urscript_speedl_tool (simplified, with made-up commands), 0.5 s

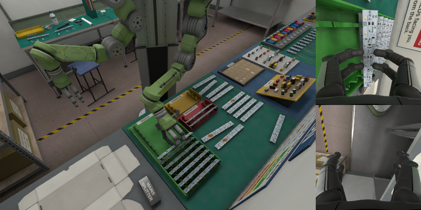R -479 584 607, 0 100 0, 78 0 -62, 126, tips 18 -74 147, 18 74 147, -18 74 147, -18 -74 147. L 64 680 371, 47 66 -58, 42 -75 -52, 19, tips 18 18 130, 18 -17 130, -18 -17 130, -18 17 130. Base. Camera 736, -3 74 67, 100 4 0

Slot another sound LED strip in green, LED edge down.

right: speedl(in_tool([0.000, 0.000, 0.000, 0.00, 0.00, 0.00]), a=5)
right: rq_move(0)
right: set_thumb([0.000, 0.000, 0.000])
right: set_index([0.000, 0.000, 0.000])
right: set_middle([0.000, 0.000, 0.000])
right: set_ring([0.000, 0.000, 0.000])
left: speedl(in_tool([-0.001, -0.011, 0.009, 0.00, 0.00, 0.00]), a=5)
left: rq_move(247)
left: set_thumb([0.000, 0.000, 0.000])
left: set_index([0.000, 0.000, 0.000])
left: set_middle([0.000, 0.000, 0.000])
left: set_ring([0.000, 0.000, 0.000])
set_base([0.000, 0.000, 0.000])
